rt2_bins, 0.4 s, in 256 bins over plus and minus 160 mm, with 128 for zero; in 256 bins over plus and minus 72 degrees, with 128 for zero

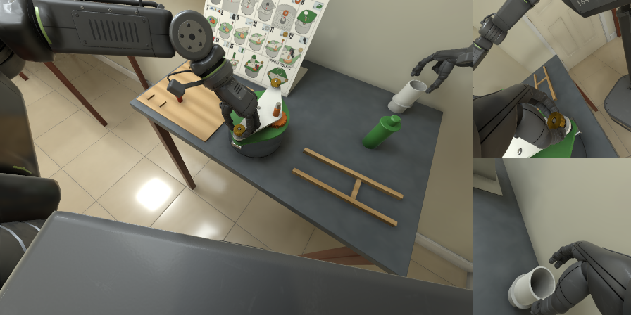R 687 -450 111, 0 0 -100, 98 20 0, 63, tips 13 2 104, 20 77 106, 5 77 105, -9 33 55, -18 33 50. L 393 54 137, -1 0 -100, 26 96 0, 22, tips 14 -23 104, 20 -58 105, 5 -57 105, -9 -36 47, -18 -35 42. Base. Head 10 60. Camera 119 11 487, 49 9 -87, 17 -98 0

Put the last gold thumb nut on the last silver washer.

0 128 128 128 128 128 128 56 128 128 128 128 128 128 128 128 128 128 128 128 128 128 128 127 127 127 128 128 57 233 128 128 128 128 128 128 128 128 128 128 128 128 128 128 128 128 128 128 128 128
